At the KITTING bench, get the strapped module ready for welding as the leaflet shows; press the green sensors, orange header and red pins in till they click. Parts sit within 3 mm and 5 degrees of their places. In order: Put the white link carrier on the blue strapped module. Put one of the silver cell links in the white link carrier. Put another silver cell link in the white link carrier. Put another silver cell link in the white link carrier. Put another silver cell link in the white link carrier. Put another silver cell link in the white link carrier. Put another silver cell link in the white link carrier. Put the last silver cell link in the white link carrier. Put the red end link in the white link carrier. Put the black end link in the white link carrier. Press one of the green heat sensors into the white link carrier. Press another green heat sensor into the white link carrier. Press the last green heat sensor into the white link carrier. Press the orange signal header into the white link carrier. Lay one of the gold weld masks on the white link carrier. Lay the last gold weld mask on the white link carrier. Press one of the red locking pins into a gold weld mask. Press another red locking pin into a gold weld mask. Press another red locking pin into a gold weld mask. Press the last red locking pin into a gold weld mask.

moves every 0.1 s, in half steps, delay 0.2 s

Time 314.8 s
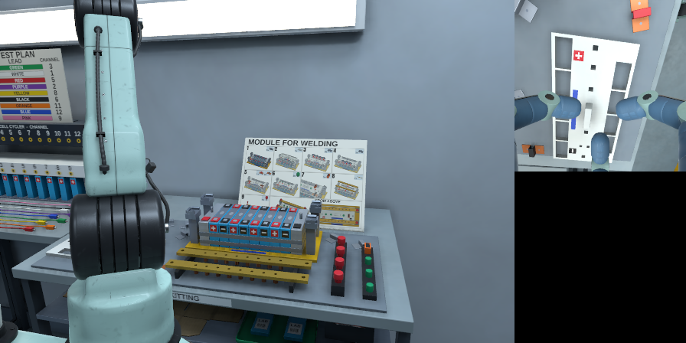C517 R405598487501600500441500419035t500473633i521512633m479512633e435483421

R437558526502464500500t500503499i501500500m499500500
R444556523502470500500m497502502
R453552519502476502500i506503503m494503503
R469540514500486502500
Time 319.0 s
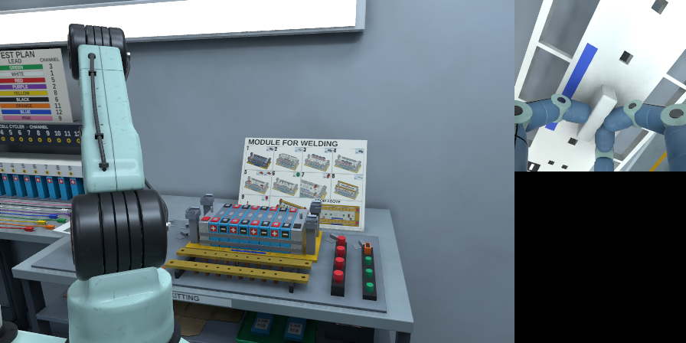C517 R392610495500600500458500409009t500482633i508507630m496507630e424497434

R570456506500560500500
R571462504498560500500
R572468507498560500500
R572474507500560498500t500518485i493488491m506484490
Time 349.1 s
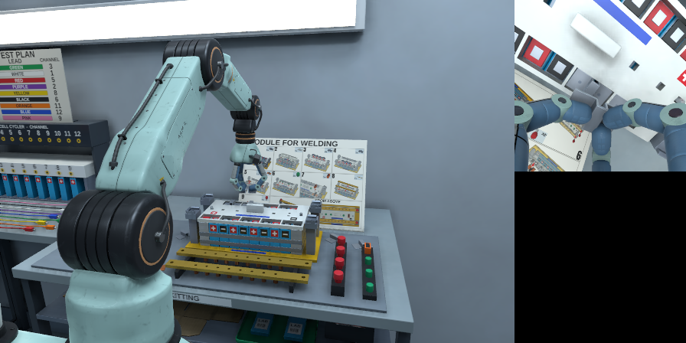C517 R492598516497600495401497515010t500483632i509507631m491507631e468504442

R541532490
R515522497
R502510498500500500500
hold
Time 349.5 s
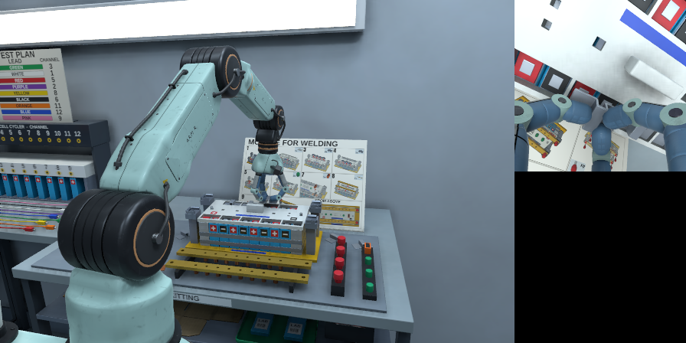C517 R506605513496600496403497523010t500483632i509506631m491507631e477507442

hold
hold
R500502500
R500506500500502502500
R500510500
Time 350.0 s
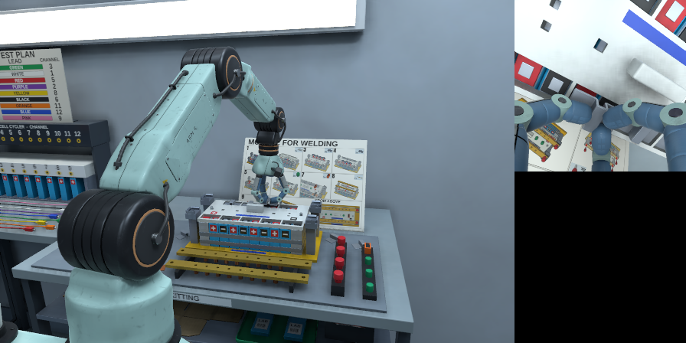C517 R506606513495600496403497523010t500483632i509506631m491507631e477508442

R500510500
R500510500
R500510500
R500508500
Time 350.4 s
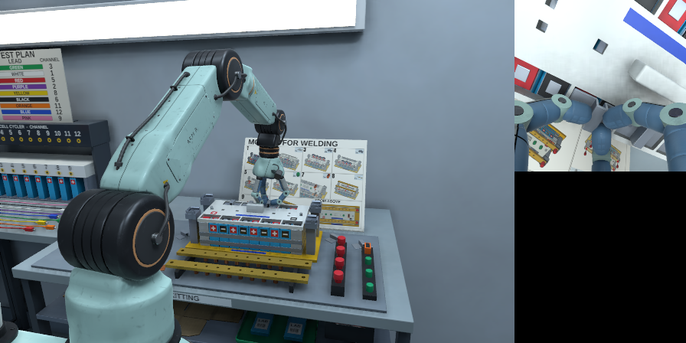C517 R506608513494600495403496524010t500483632i509506631m491507631e477509443

hold
R500502500
hold
hold
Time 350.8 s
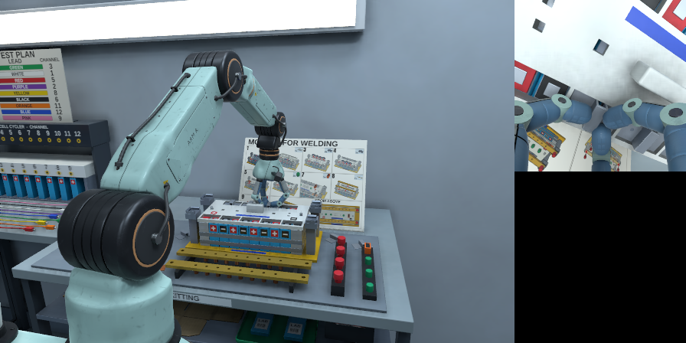C517 R506609513494600495403496524010t500483632i509506631m491507631e478510443

Rt500505497i500497499m500497499
Rt500501500i499500500m501500500
Rt500498500i502501500m498501500
Rt500495500i504502500m496502500
Ri505502500
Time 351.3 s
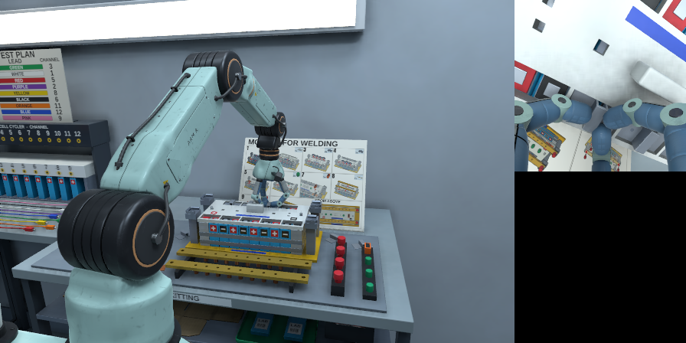C517 R506609513495600495403496524011t500483632i509507631m491507631e478510443

Rm496501500
Rt500501500m496501501
Rt500501500
R500492500
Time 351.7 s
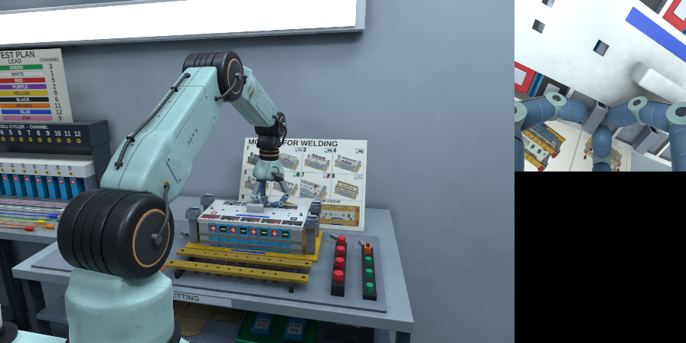C517 R506609513495600496403496524019t500478632i513509631m488508630e478510443

R500478500
R519464496500504500500t500499500i504501501m496502501
R553452491502506502500
R583452483504508503500i504501501m496502501
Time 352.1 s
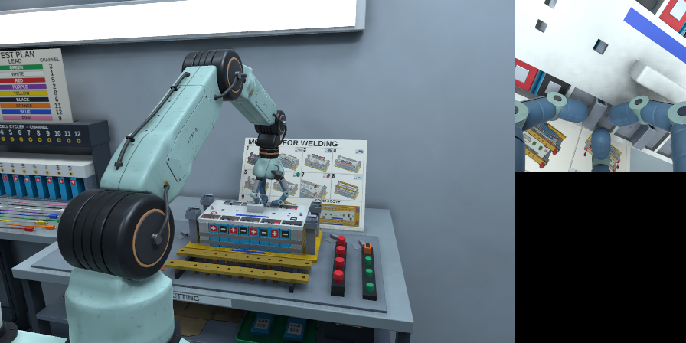C517 R506607513494600495403496524020t500479632i514509631m486509631e477509442

R604458479505510503500m498501501
R613470476505512503500
R617482475505514503500
R617498475505514503500
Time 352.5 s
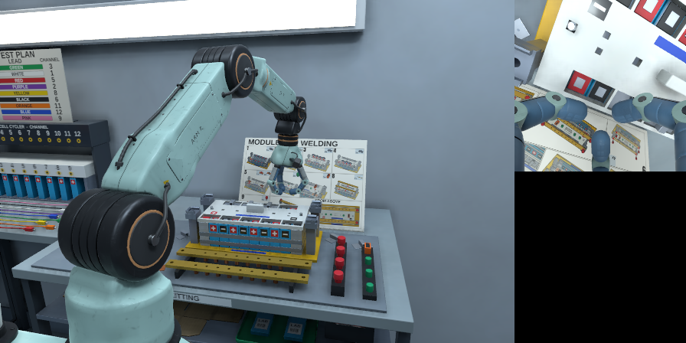C517 R522597509493600498405493529027t500478632i518510632m482511632e485508439

R617518475505512505500
R594548481504510503500
R562584488504506501500
R532604494
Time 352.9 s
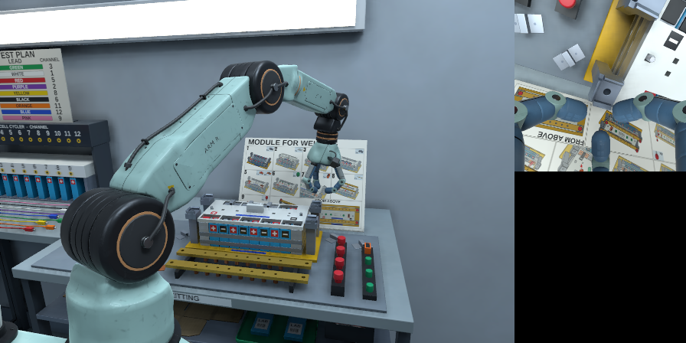C517 R547596504489599503408489538027t500478632i518510632m482511632e499517436

R513606499
R502586500
R498560500
R498530500
